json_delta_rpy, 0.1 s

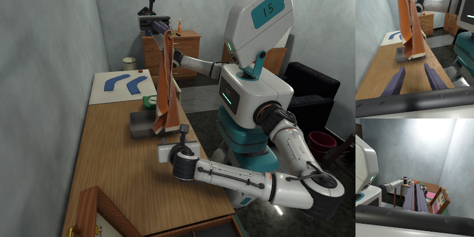R 414 -52 1429, -25 97 -7, 97 25 0, 4. L 426 166 1084, -2 -89 -45, -100 2 0, 60. Base. Camera 523 726 1592, -16 -80 -58, -98 18 2

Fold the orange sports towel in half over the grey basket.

{"right": {"position": {"x": -2.4, "y": 0.1, "z": 0.0}, "rotation": {"roll": 0.0, "pitch": 0.0, "yaw": 1.3}, "grip": 0.02}, "left": {"position": {"x": 1.7, "y": -5.6, "z": -2.0}, "rotation": {"roll": 0.2, "pitch": -0.1, "yaw": -1.8}}}
